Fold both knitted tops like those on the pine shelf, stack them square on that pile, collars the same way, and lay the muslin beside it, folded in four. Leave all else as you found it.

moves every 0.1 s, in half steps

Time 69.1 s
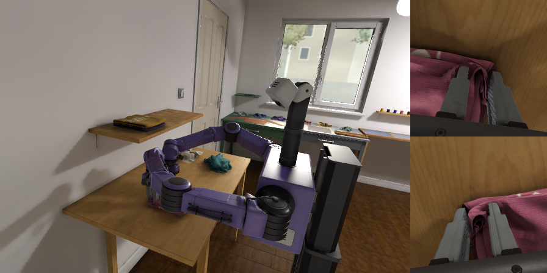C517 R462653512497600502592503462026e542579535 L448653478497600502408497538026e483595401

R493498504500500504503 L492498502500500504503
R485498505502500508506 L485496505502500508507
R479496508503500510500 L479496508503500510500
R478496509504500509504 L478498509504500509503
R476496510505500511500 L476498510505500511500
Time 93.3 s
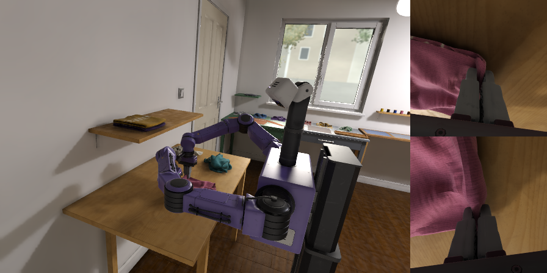C517 R486649534503600499408503539007e563569552 L474650504522592532408509538008e485599406

R519452493 L517448494502500508500
R522444491 L519442493502500508500
R526438489501500502500 L524436490503500505500
R531432487502500504500 L530430487503500505500
R535426485502500504500 L535426485503500505500e497462477
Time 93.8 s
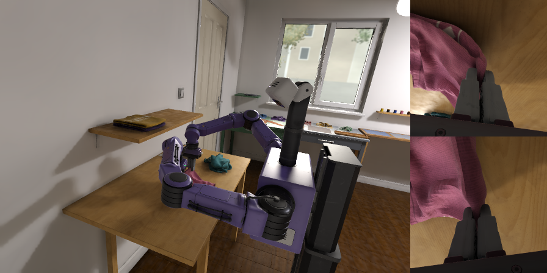C517 R492636532502600499408502539007e569563552 L479636502516593534407503538008e483591401

R538424486502500504500 L538424486
R536424487503500505500 L537426484502502504500
R533426486504500507500 L535428485504502507500
R531428487504500509500 L532428484504500512500
R530430485505498511500 L530430485504500512500e506460481
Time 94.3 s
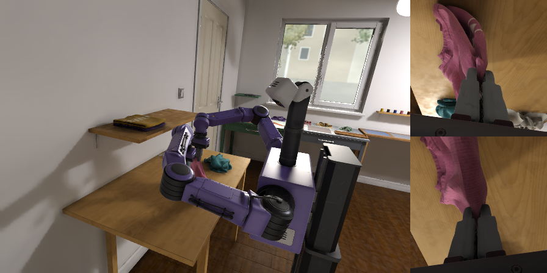C517 R500619528496600501408496539007e580557553 L487619499511593536408496538008e484581396

R530432485505500511500 L529430486504500512500e507464483
R528432484505500511500 L526432485505500511500e507466483
R525432483505500511500 L525432483506500513500e509462478
R524432481506498513500 L525434483506500513500e511462481
R522438482505500511500 L523438484504500512500e513464485
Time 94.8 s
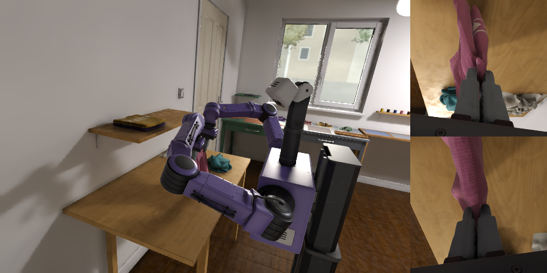C517 R506603524486599506409485538007e590552552 L493603495502591540408485537007e486573392

R514458488504500507500 L517458489502500508500
L506480495
R500498500
hold
R500500500 L500500500
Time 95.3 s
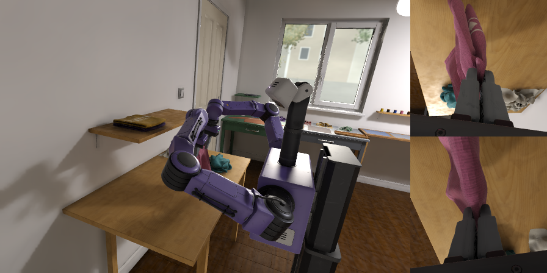C517 R507599524484599507409483538007e593551552 L494599494499591541409483537007e487569390

hold
hold
hold
L502500499
hold
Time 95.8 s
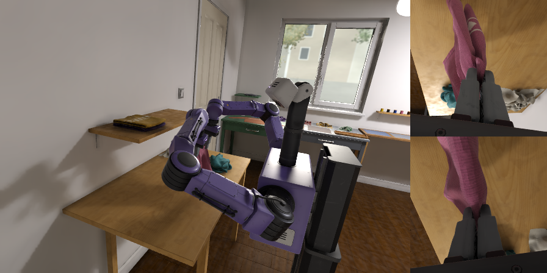C517 R507599523484599507409483538007e593551552 L495599494499591541409483538007e487569390

L502498499
hold
hold
hold
hold
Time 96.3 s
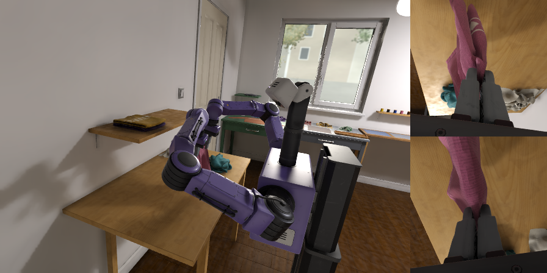C517 R507599523484599507409483538007e593551552 L495599494499591541409483537007e487569390

hold
hold
hold
hold
hold
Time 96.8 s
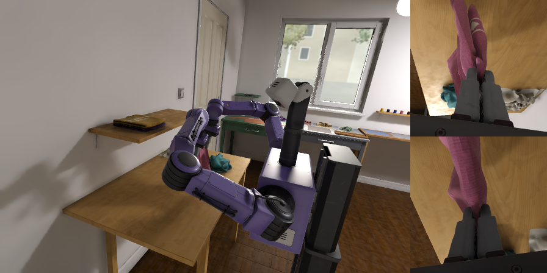C517 R507599523484599507409483538007e593551552 L495599494499591541409483537007e487569390

hold
R489474487504500513500 L489476487506500513500
R477450476510500524500 L476452474510500524500
R467434465514498533500e500488491 L466434463514500533500
R463434462515498535500 L463432462514500533500
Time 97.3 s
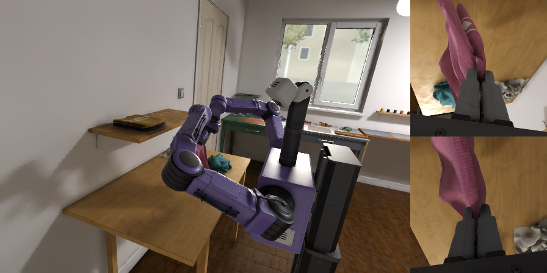C517 R503591519470595513413467536007e594549550 L491591489486588546413467536007e488566385

R461438466513500536500 L461438466513500534500e504490455
R459442471513500534500e492488488 L458440470513500534500e504496458
R459442471513500534500e484494490 L455444469513500534500
R455444469513500534500 L455444469514500533500
R453446468513500536500 L453446470513500534500
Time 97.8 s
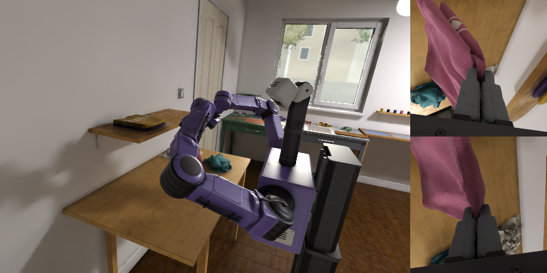C517 R493578512447582522425442532007e591547548 L481577482465575555425442531007e489565375

R450448471515500535500 L450448471513500536500
R448450472515500535500 L448450472513500536500
R449456474514500533500 L449456474513500531500
R464470482509498522500 L464470482509500522500
R483486493504498512500
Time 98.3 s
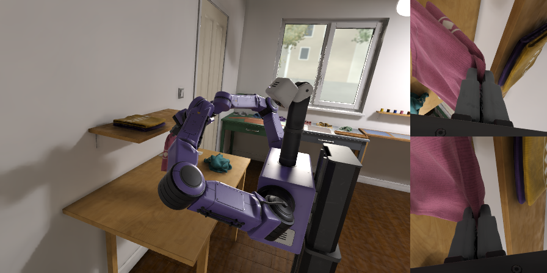C517 R483568507430565529440424525007e587543542 L470568477450561561440424525007e490567366

hold
hold
hold
R501500497
hold
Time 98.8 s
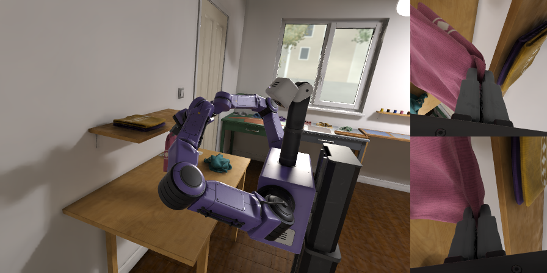C517 R482568507429564529441423524007e587543542 L470568477449560562441423525007e490567366

L499500498
R502500499
hold
hold
hold
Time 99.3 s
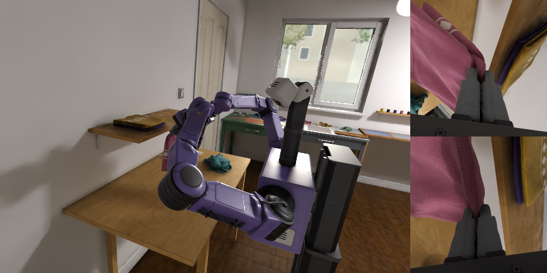C517 R483568506429564529441423524007e587543542 L470568476449560562441423525007e490567366

L500500500
hold
hold
hold
R500498500
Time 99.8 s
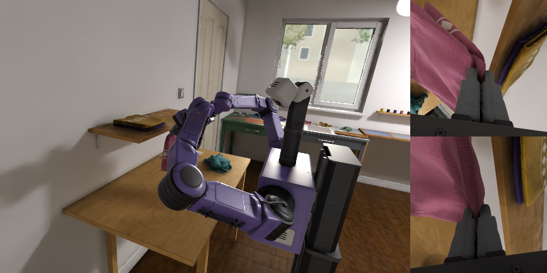C517 R483568507429564529441423524007e587543542 L470568476449560562441423525007e490567366

R500494500e497494499 L500494500e496500502
R500484500e497484499 L500484500e496492502
R500474500e498472501 L500472500e496478502
R500462500e500462500 L500464500e498464501
R502452499e500454500 L500454500e500454500
